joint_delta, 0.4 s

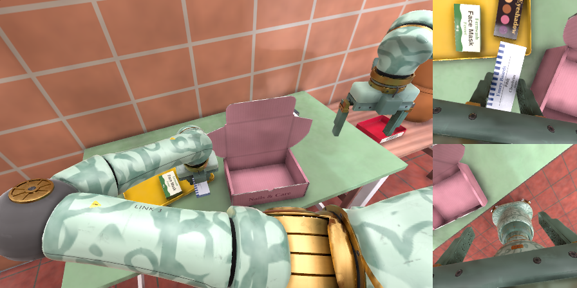R joints 126 13 -90 101 -101 111 -128, 411 3 1066, 0 0 -100, 0 -100 0, 110. L joints 31 106 -35 133 96 -71 82, 383 431 896, 26 9 -96, 34 -94 0, 41. Torso joints 248. Base. Camera -11 309 1420, 72 10 -68, 8 -99 -7

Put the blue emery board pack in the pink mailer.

R501502500501500500499500 L617157544538612018769497 B500500500
